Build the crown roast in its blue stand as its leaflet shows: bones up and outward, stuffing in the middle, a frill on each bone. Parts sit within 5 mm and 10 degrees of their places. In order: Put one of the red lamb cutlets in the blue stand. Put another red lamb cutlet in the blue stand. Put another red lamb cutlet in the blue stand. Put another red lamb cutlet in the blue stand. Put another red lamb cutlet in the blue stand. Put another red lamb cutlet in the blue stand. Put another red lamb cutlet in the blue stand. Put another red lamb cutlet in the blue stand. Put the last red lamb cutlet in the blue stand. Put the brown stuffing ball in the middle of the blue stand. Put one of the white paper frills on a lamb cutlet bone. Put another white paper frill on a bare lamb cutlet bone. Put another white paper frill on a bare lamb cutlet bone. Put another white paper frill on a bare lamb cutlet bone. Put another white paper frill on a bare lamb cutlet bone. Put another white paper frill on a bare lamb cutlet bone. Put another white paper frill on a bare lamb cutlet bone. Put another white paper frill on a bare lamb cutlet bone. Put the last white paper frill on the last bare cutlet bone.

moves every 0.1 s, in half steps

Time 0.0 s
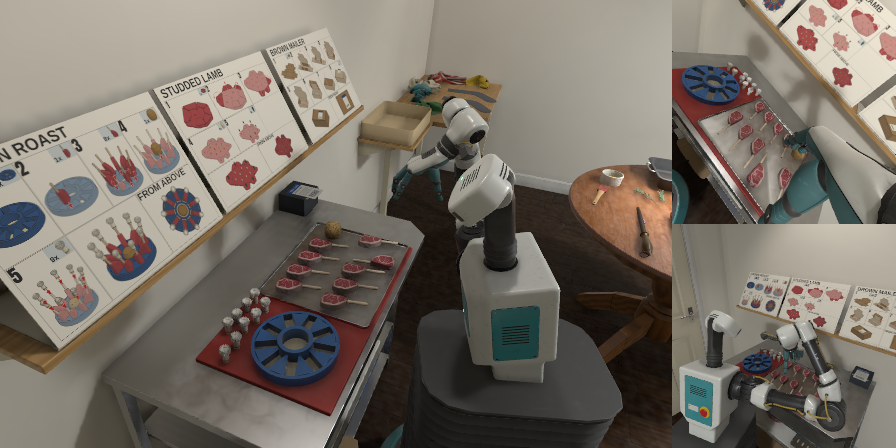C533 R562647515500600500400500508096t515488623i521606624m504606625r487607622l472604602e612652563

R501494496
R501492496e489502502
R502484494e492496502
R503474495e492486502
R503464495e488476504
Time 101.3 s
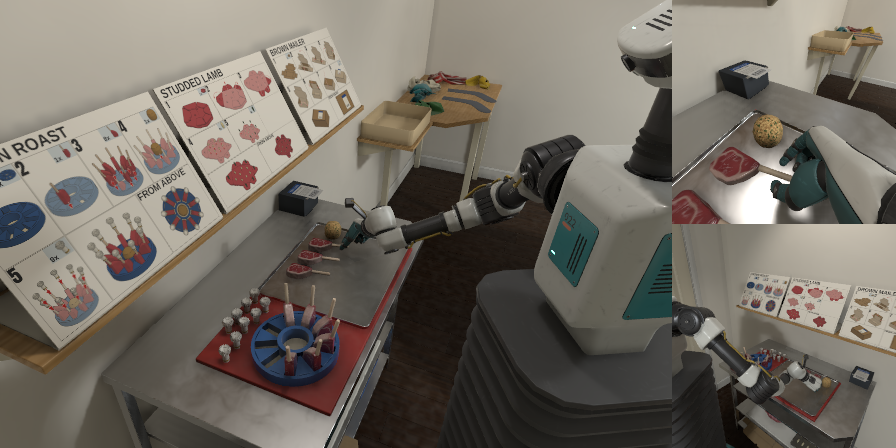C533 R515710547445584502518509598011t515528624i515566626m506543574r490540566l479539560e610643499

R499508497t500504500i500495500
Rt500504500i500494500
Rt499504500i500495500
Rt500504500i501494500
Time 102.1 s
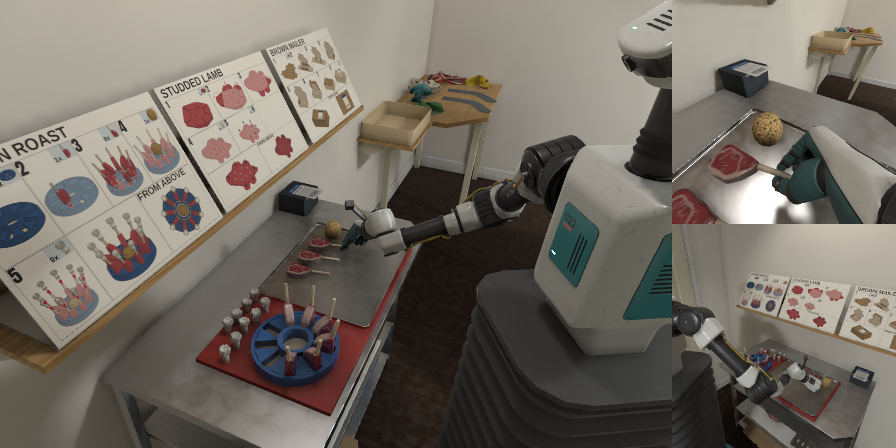C533 R515712547445584503518509598000t515534625i516555626m506543574r490540566l479539560e609644498

Rt502518493i503484492l501500497
Rm500500497r500500497
Rt502518494i503483493m500500497r500500497l501500497
R499494497497500501500t501514496i502486495m500500497r500500497
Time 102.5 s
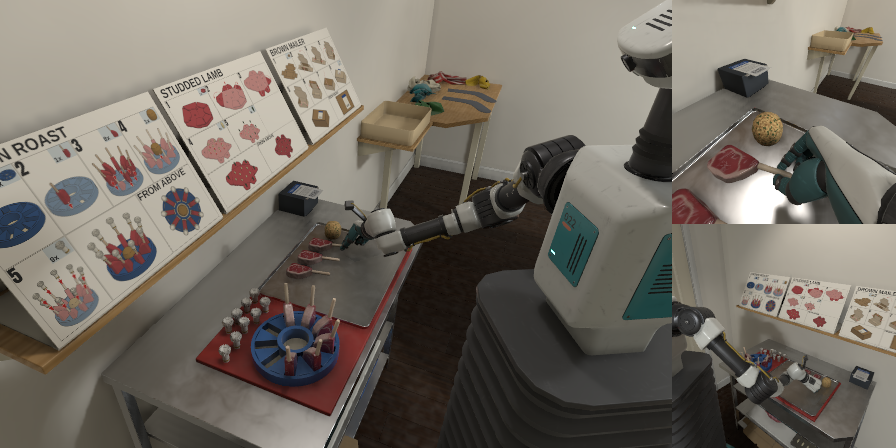C533 R515712547445584503518509598000t515537624i516555625m506543570r490540562l480539556e609644498

R498484499492500502500t501511497i502488496m500500497r500500497l500500498
R492462505486502503500t501508498i502491497m500500497r500500497l500500498
R482436510481504504500t500505499i501494499m500500497l500501498
R462420514479508503500t500504499i501495499m500501498r499501499l500501499
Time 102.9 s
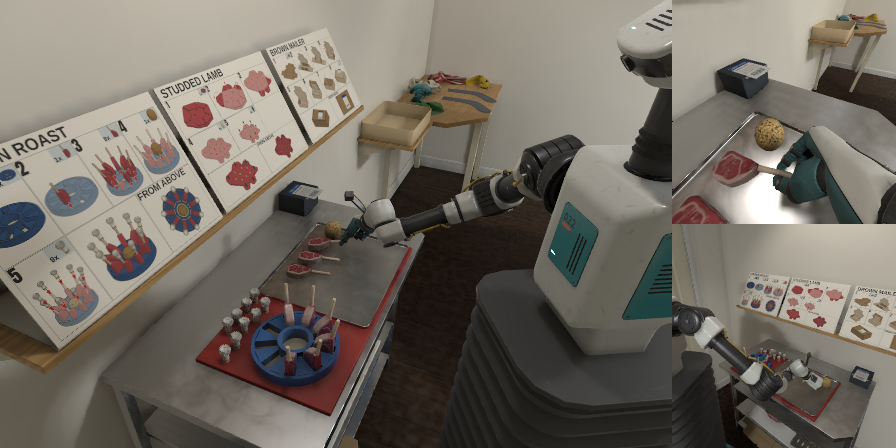C533 R513706548443582496519518597000t515536625i516555626m506543566r491540559l479539553e609636504

R442414519484514502500m500501500r499502500l500501500
R429424525494516501500t501505498m500500502r499502501l500501501
R422442528503516499500
R428450522507514497500
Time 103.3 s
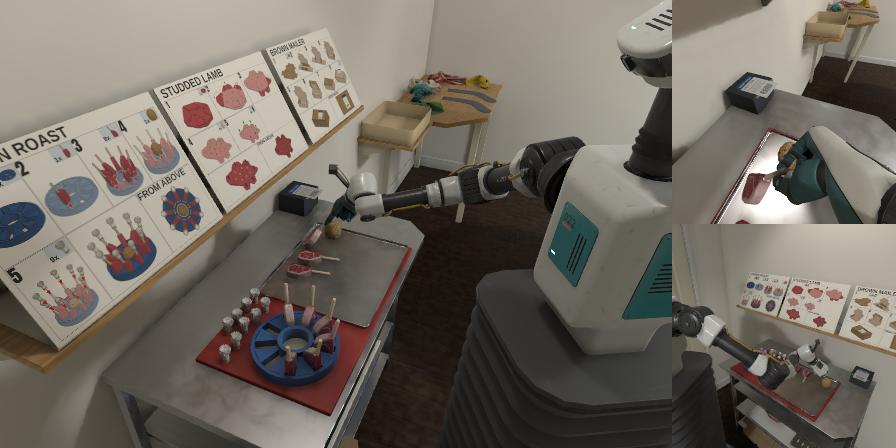C533 R500691554442581497529524593000t515535624i516555626m506544567r490541559l479541554e597634505

R444430513507510497500
R467412503503502492500
R488418485492488471500
R501434462483474453500
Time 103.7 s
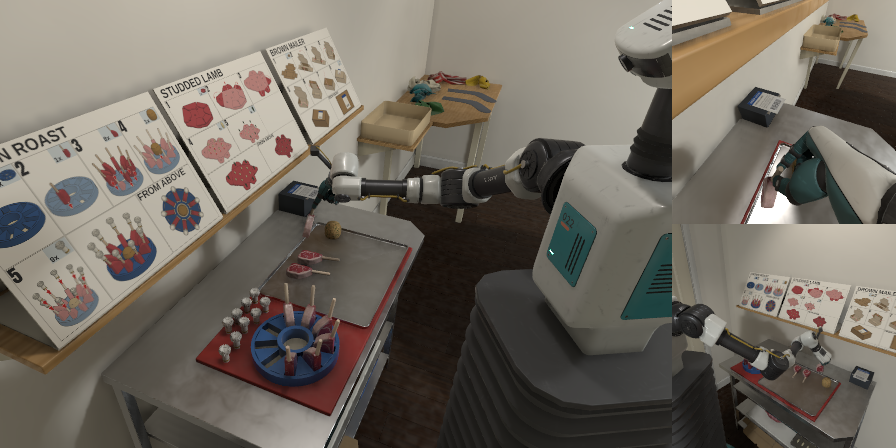C533 R492677555450586498532521593000t515535624i517555626m506544567r490541560l478541554e585633502

R502448442480460446500
R498460427482448450500
R489470414487440458500
R478478402492436464500
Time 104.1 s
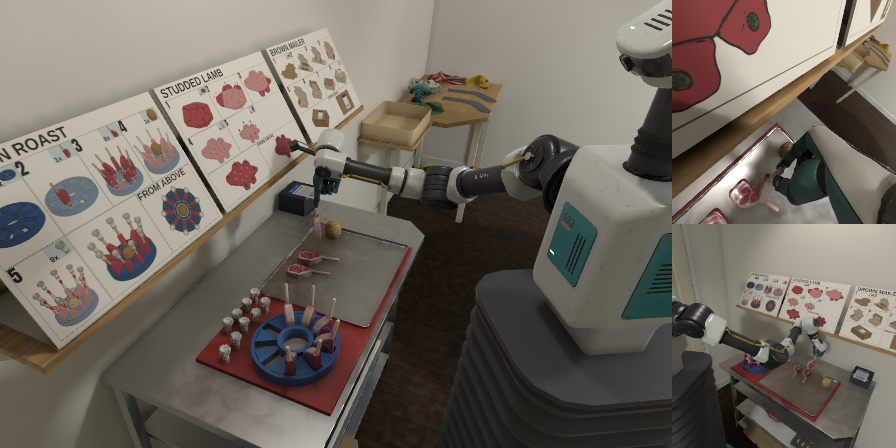C533 R492669541486596476507525597000t515535624i517555626m506544567r490541560l478541554e572632498

R465488389496432473500t501507499i500494498
R453498378498432482500
R446504379499434490500i501494498
R443508379499434494500
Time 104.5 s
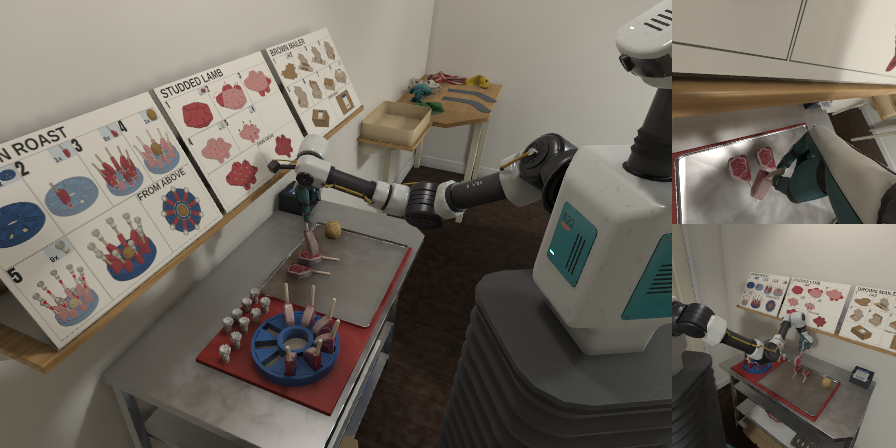C533 R484669518513596475466528590000t515536625i516555626m506544567r490541560l478541554e561638484

R443510379499434497500t501506498m500500499
R444510377500436500500
R443510375501436503500
R444510377501436506500
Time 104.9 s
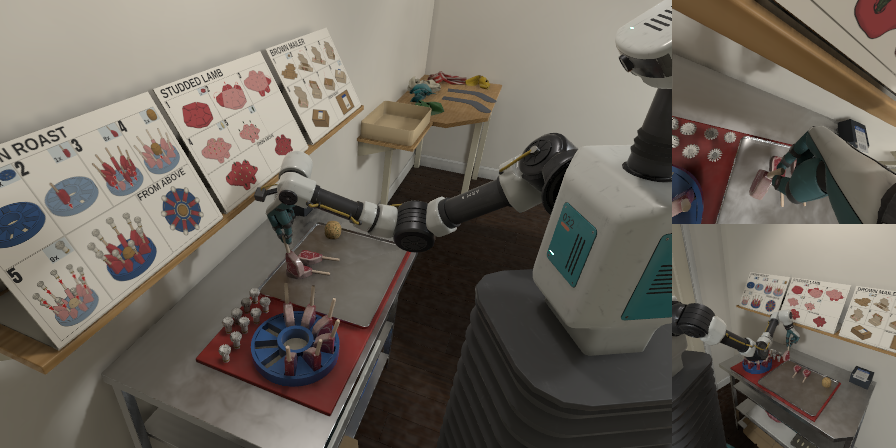C533 R472671493524596483430529565000t515535625i516555626m506544567r490541560l478541554e553642467

R444508377503434509500
R446502379507436512500
R451498377505438510500
R462494375503440507500
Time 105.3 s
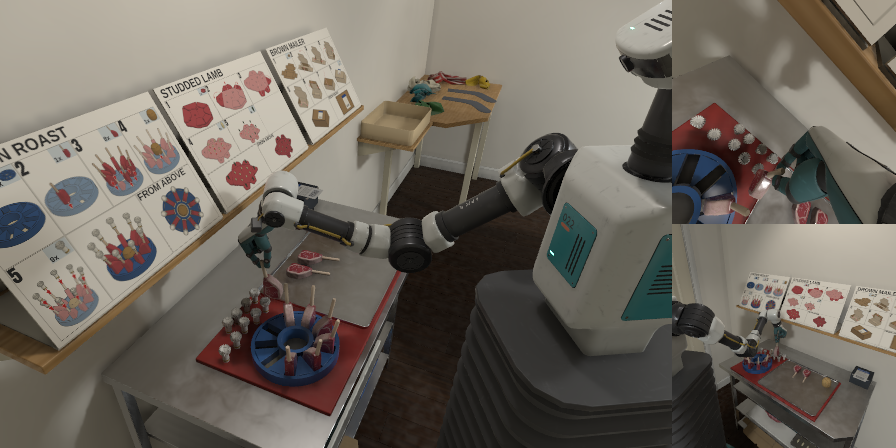C533 R461673472523597496408523533000t516535625i516555626m506544567r490541560l478541554e547643451

R481492368499440497500
R502492365498440489500
R521492366499442487500
R531494375499444490500
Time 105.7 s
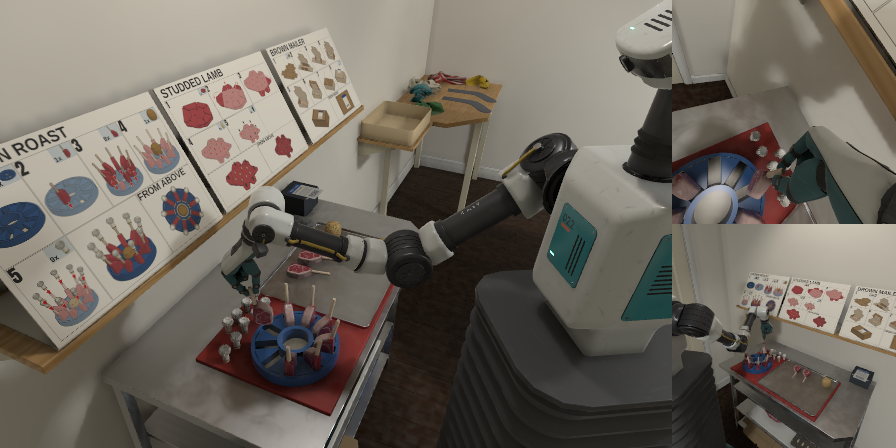C533 R458672442526596508405527486000t516535625i516555626m506544567r490541560l478541554e544641435

R533494395501454496500
R527496422499466497500
R517496452498478499500
R509496475500488500500
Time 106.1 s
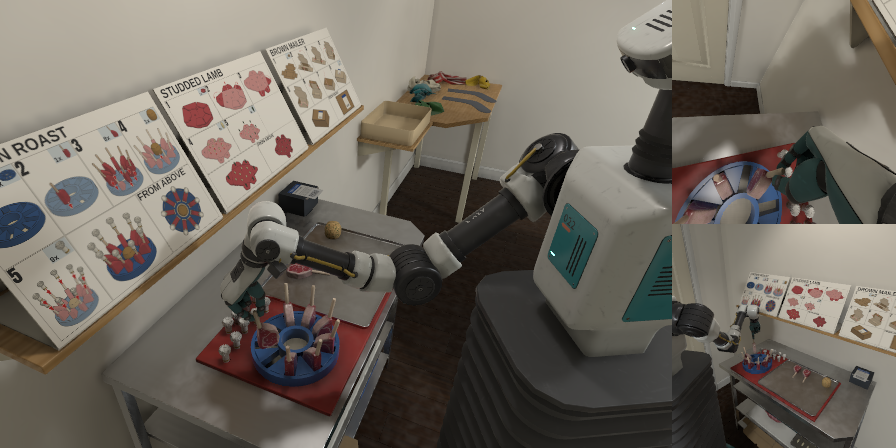C533 R463672425525596515412529462000t516536625i516555626m506544567r490541560l478541554e546642426

hold
hold
hold
R505510492497484493500
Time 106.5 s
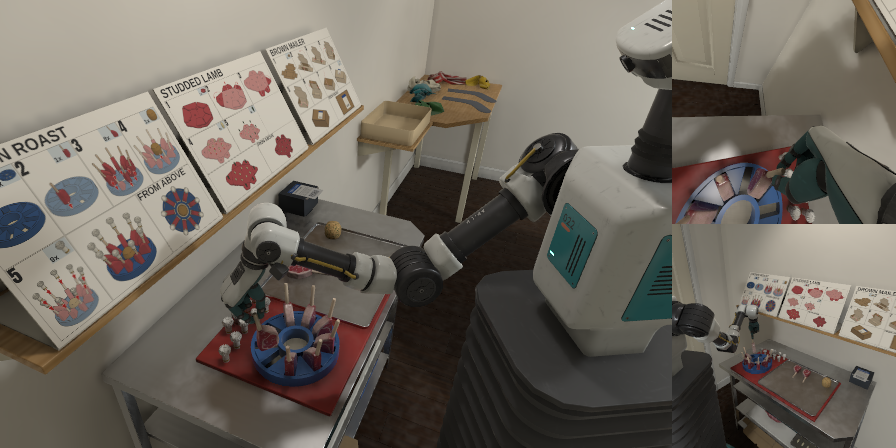C533 R463672424525596515413529460000t516535625i516555626m506544567r490541560l478541554e546642425

R510526485496470488500
R511540483494466487500
R510540485495472490500
R507524490497484493500
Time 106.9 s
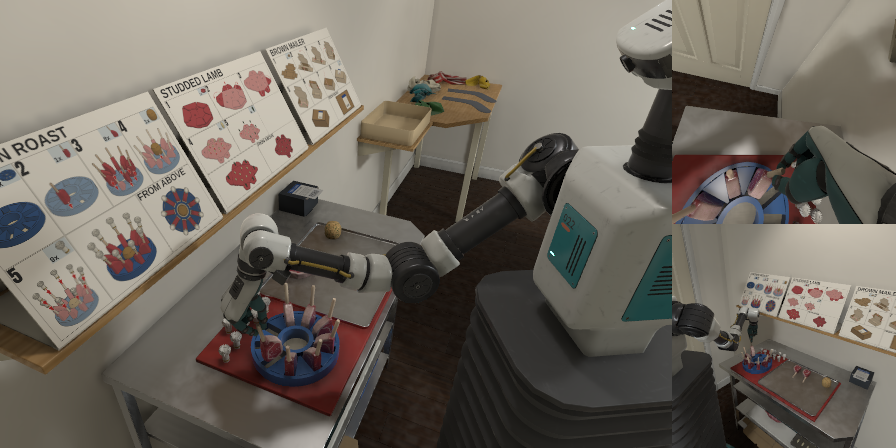C533 R465680422530594518426534442000t516535625i516555626m506544567r490541560l478541554e545641426

R503506495
hold
hold
hold
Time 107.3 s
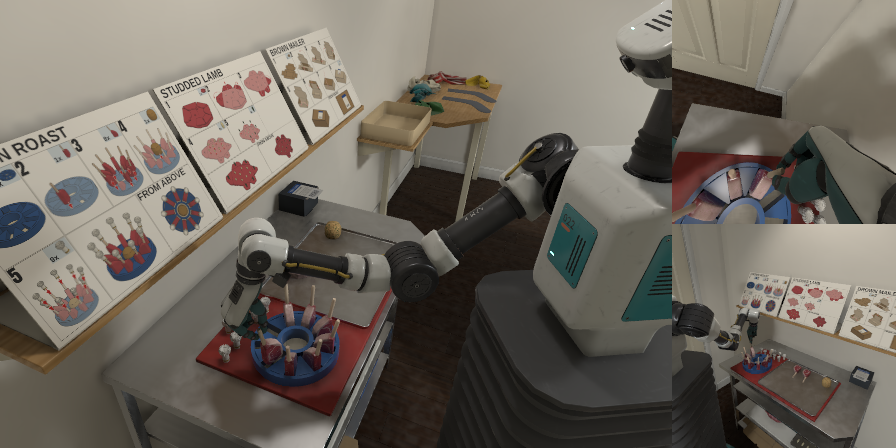C533 R465681421530594518428535440000t516535625i516555626m506544567r490541560l478541554e544640426

R501496498501494498500
R501498498504490498500
R501510498504492498500
R503524499
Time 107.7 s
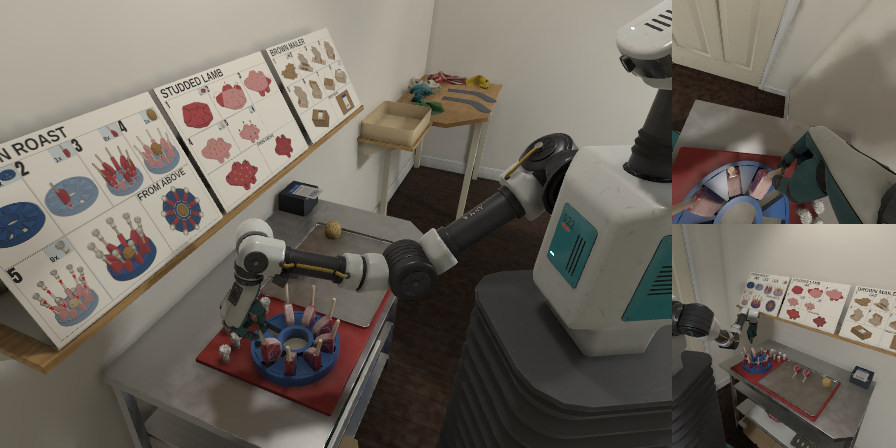C533 R465682421531593521431537438000t516535625i516555626m506544567r490541560l478541554e543639425

R501526503
R498522503
R498514503
R498508503
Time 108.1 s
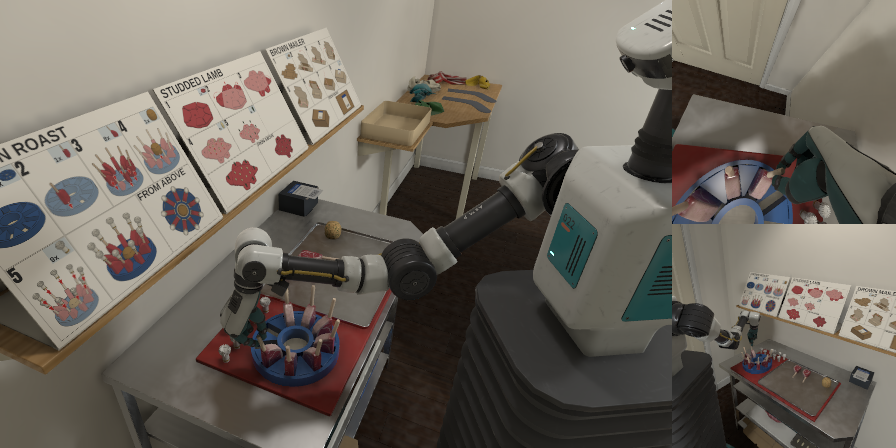C533 R464687422531593521431537438000t516535625i516555626m506544567r490541560l478541554e543639426

hold
R501498498
hold
Rt499506498
hold
Rt500503499i501497499
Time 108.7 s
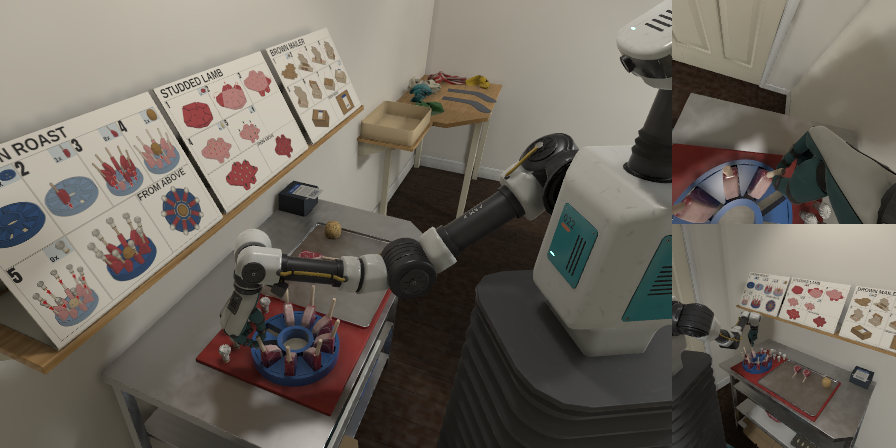C533 R464688422531593521431537438000t515535625i516555626m506544567r490541560l478541554e543639426

Rt501500500i500500501
Rt501498500i500502500
Rt500496500i499504500
Rt500490500i499512499m500500502r500500502l500499501
Rt500488500i499514499m500499503
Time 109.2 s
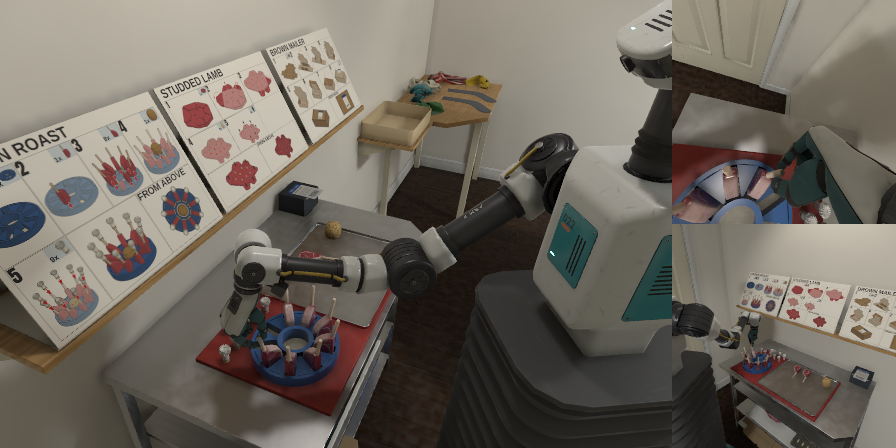C533 R464688422531593521431537438006t516530625i516560626m506544567r490541560l478541554e543639426

Rt499493500i499510500m500498504l500500502
Rt499498500i499504500m500499504r500500502l500500502
Rm500500502r500500502
Rt500501500m500500502r500500502l500500502
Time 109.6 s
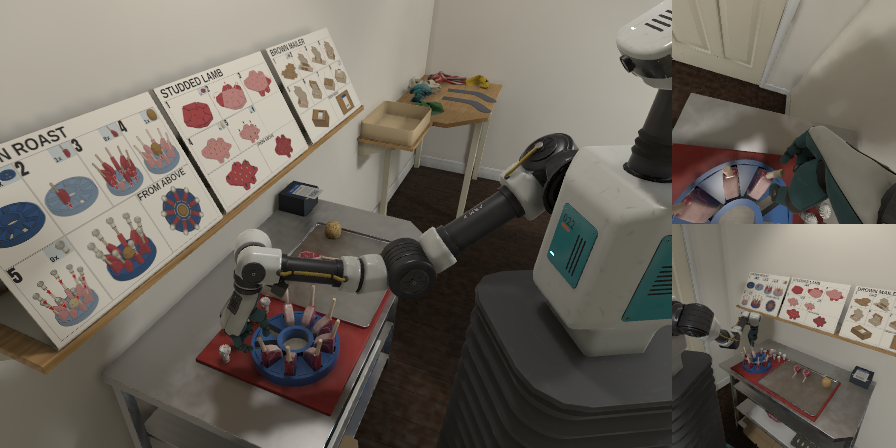C533 R464688422531593521431537438017t515523625i515570626m507542572r490541563l478540557e543639426

Rm500501502r500500502
hold
R501482496l501500501
R495456492m500501501r500499501
R497438498500508500500
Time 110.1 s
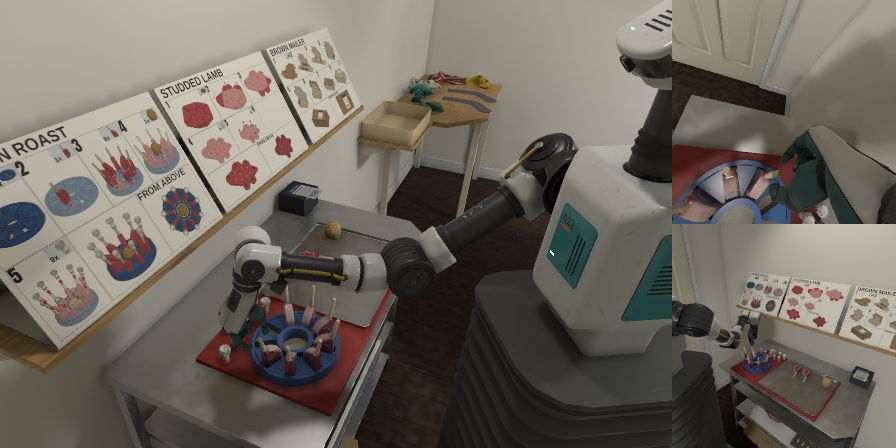C533 R464685422531593521431537438017t515524625i515570626m507543574r490541565l478540558e542638426

R505442515502526501500r500499501l500499501
R517460540502544501500
R528476559503560499500
R535490571503568502500l501500500
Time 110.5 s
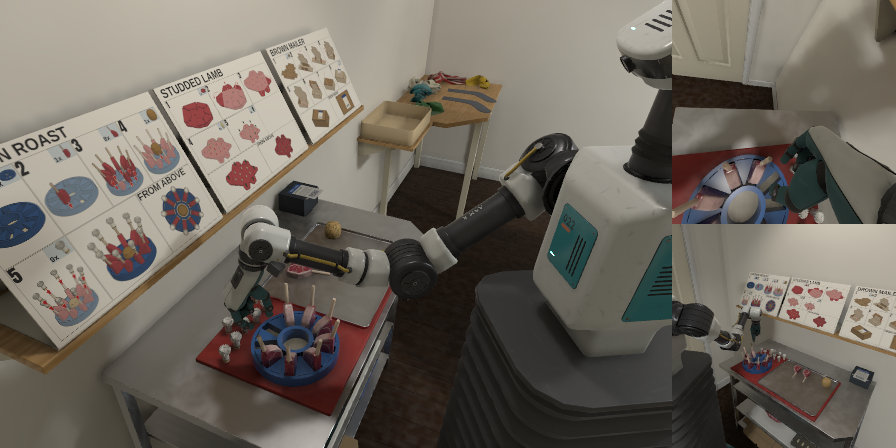C533 R465677427534593515419537454018t515524625i515570626m507544574r490540566l478539559e545642429

R537496575505570503500
R539500576504570505500
R541500577504570505500
R541504579503570507500
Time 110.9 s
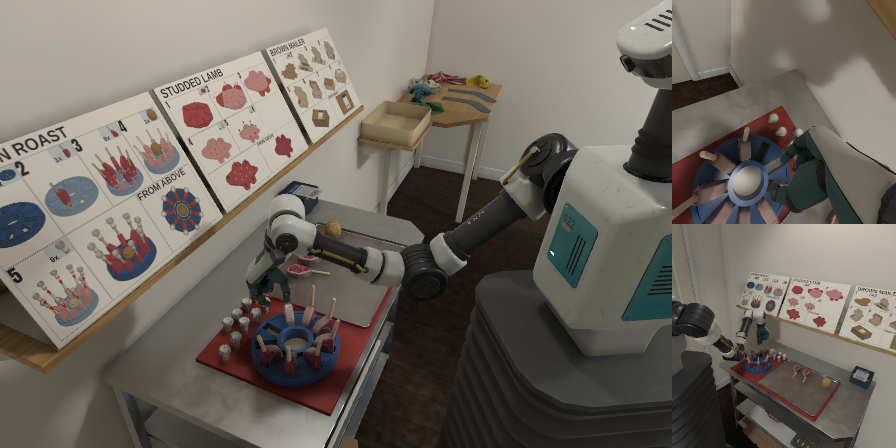C533 R474677444534594497406534506018t515524625i515570626m507544574r490540566l479539559e554651438

R543504581502570508500
R542508582502570511500
R542510585504570512500
R540514586503568514500
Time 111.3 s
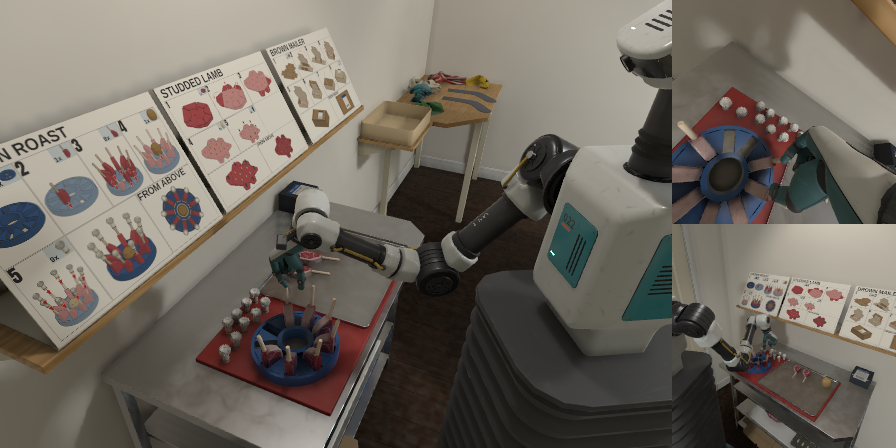C533 R482679461522596484419527552018t515524625i515570626m507544574r490540566l479539559e565657450

R539520587502568516500
R538526589501568520500
R537528586502568523500
R536530588501566527500
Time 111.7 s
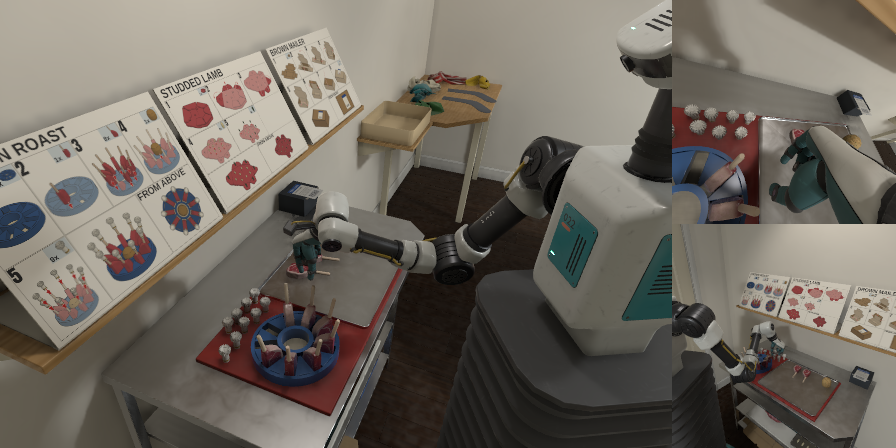C533 R489684479500598480449517584018t515524625i515570626m507544574r490540566l479539559e578660463

R536532588500564529500
R536534588500562533500
R535536585502562537500
R535540585503560540500
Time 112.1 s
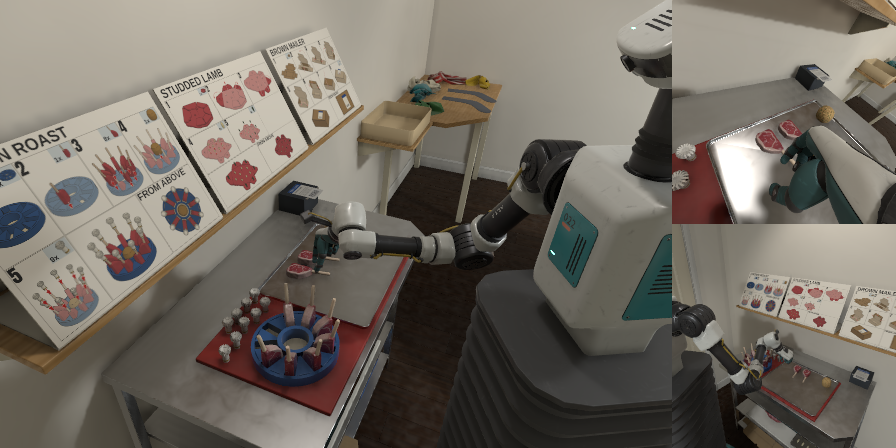C533 R495692498469594487488510599018t515524625i515570626m507544574r490540566l479539559e593659476

R533546581502554542500
R528556566500542536500
R518562538502526523500
R506548513501512510500
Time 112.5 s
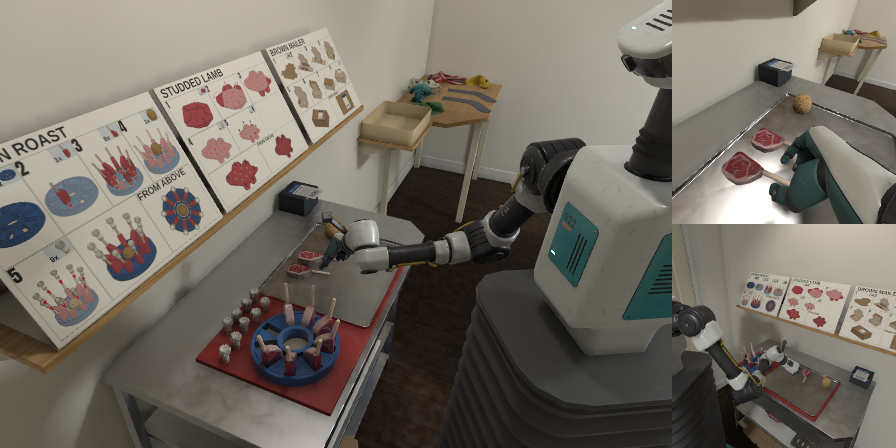C533 R500703512446584500515509598018t515524625i515570626m507544574r490540566l479539559e602658479

hold
R498502499
hold
hold
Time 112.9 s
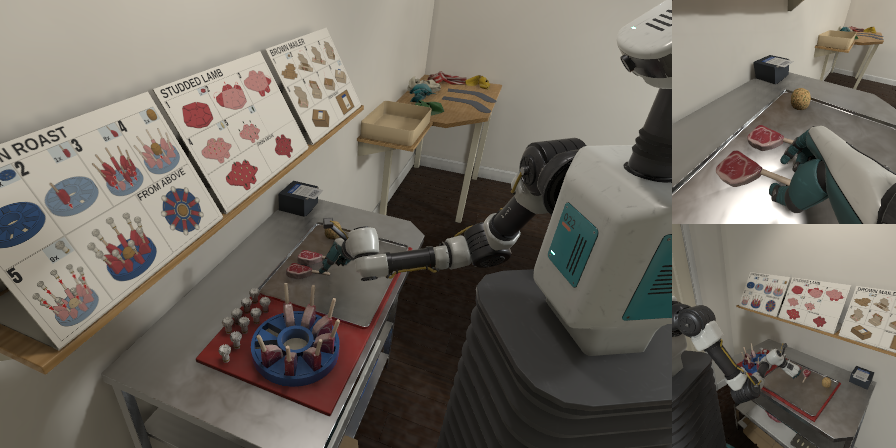C533 R499706512445583501517510598018t515524625i515570626m507544574r490540566l479539559e602659477

R502514497500504500500t500506500i500494500
R503530495501506498500
R503532495t500506500i500494500
R501520498502502501500t500505500i501494500
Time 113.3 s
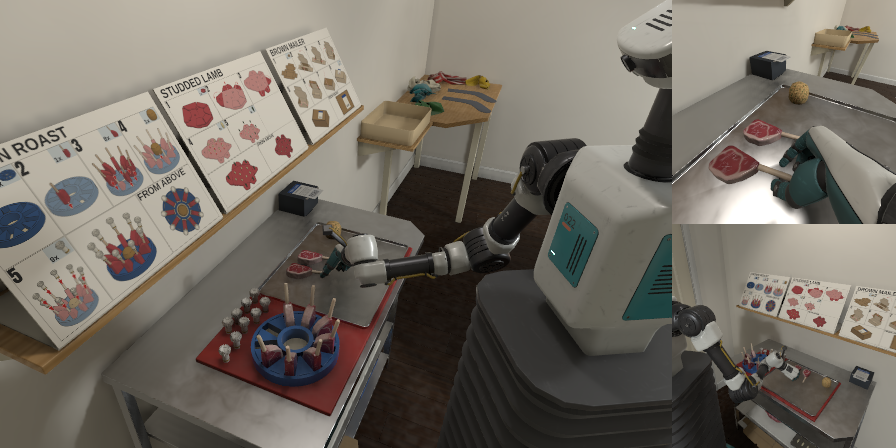C533 R500711512446584503520509598008t515530625i515564626m507544574r490540566l479539559e601661474

R501510498t500505500i501494500
Rt500505500i501494500
Rt500506500i501494500
R499500497t500506500i501494500
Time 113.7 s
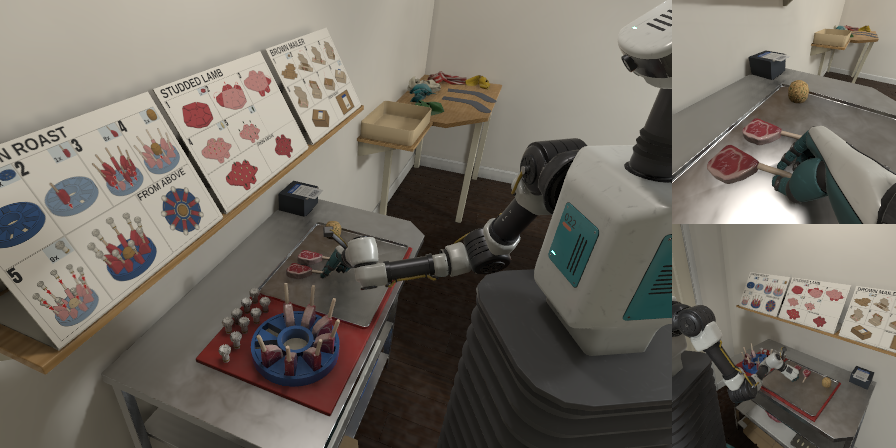C533 R500712512445583504520509598000t515535625i516557626m507544574r490540566l479539559e601661473

Rt500502499i500496499
Rt501508497i501492497m500500499r500500499
Rt501515494i502486494m500500497r500500497l500500497
Rt502519493i503483493
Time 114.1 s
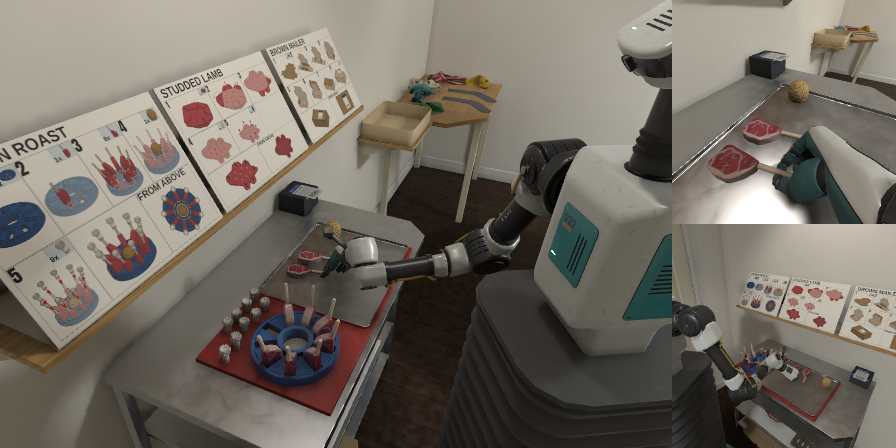C533 R500712512445583504520509598000t515537624i516555626m507544572r490540564l479539558e601661473

Rm500500497r500500497
Rm500500497r500500497l501501498
Rt501515495i502485494m500500497l501501498
R498494499497500501500t500506499i500494498m500500497r500500497l501501498
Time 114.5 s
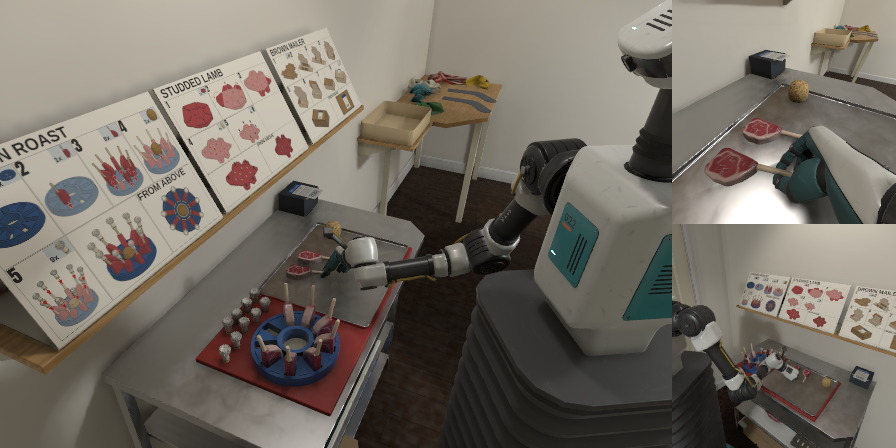C533 R500712512445583504520509598000t515537624i518555626m507544569r490540561l479540555e601661473

R499484502493500500500t500505499i499495498m500500497r500501497l500500498
R492462505486502503500t500505499r500501498
R482438510481504504500t501505498r500502500
R466422516481508504500m500500501r500501501l500500501
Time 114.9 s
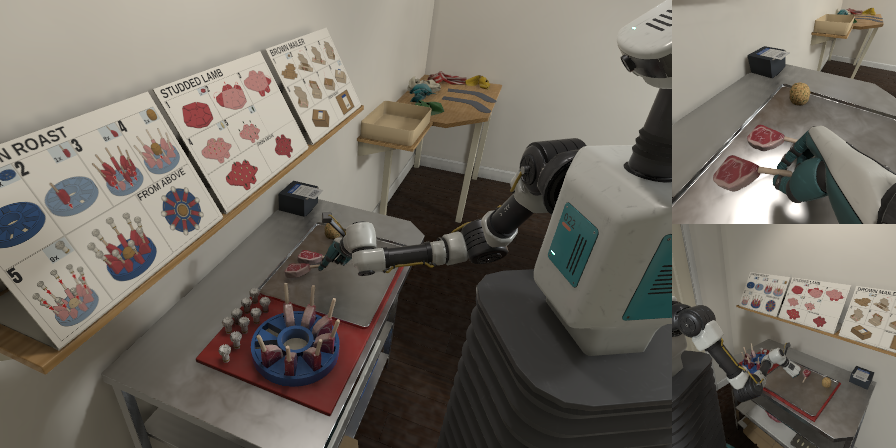C533 R497704514443582496522520596000t515536625i516556626m507544566r490541559l479540553e600658479

R444414523484514502500
R425422527493518500500
R415440531503518499500
R426440526507514497500
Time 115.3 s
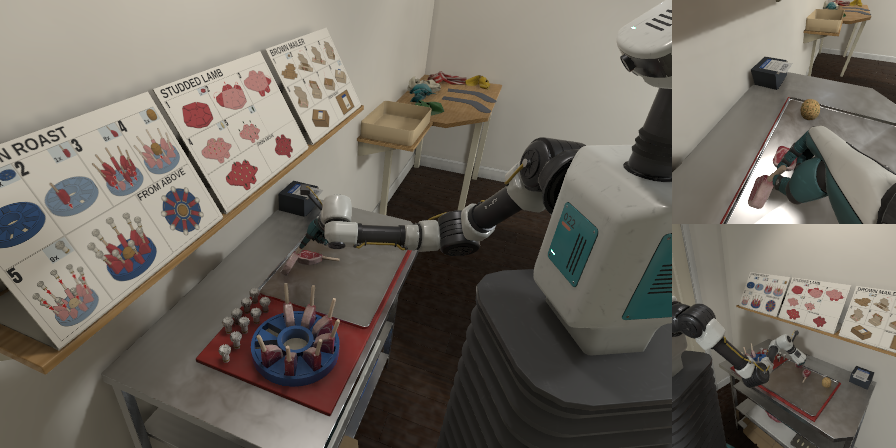C533 R482690520442582500533524592000t515536624i516556625m507544567r490542560l478540554e584654481

R449420517507510497500
R475410502502500487500
R493422486489484466500
R504438469480468454500
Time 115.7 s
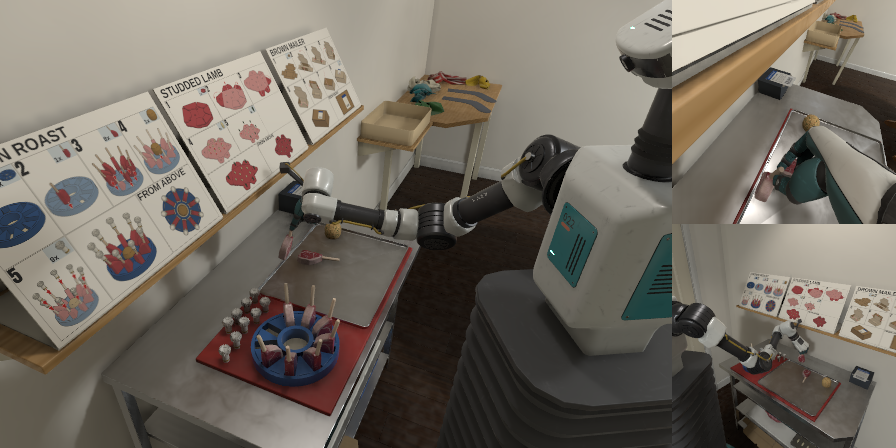C533 R478675520456590494532522592000t515536624i516555625m507544567r490542560l478540554e569648479

R506450454480456451500
R502460442485448454500
R494468432488442459500
R483480420493436467500t502506499
